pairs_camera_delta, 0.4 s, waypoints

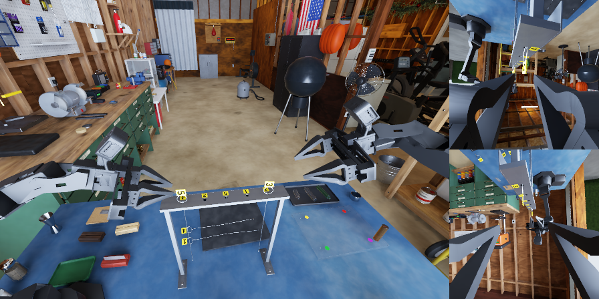R 180 35 407, -91 32 25, -4 54 -84, 66. L -127 87 401, 86 20 48, -33 -50 80, 26. Head 4 32. Camera 691, 0 -85 -53

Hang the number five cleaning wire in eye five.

R: position x=+0 y=+0 z=+0 | L: position x=+26 y=+12 z=+18 rotation rx=-0.3 ry=-0.5 rz=+0.5 grip=-6
